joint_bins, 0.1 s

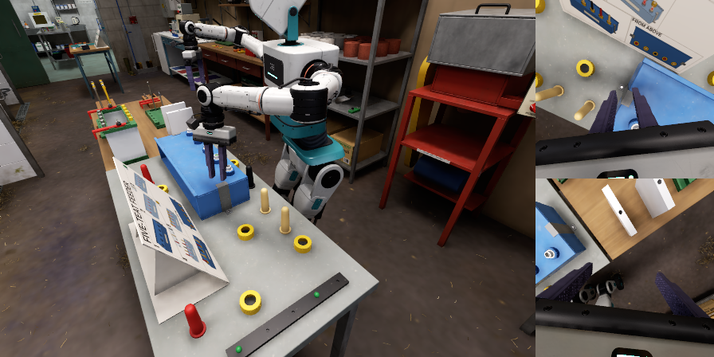R joints 138 75 -122 100 -76 102 53, 400 -440 275, 0 0 -100, -50 -87 0, 128. L joints 102 54 -101 110 -92 88 104, 457 275 161, 10 10 -99, 75 -66 1, 32. Torso joints 360. Base. Camera 529 1015 643, -26 -78 -57, -94 34 -4

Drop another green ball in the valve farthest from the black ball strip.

128 128 128 128 128 128 128 255 126 139 127 126 120 126 116 63 128 128 128 128
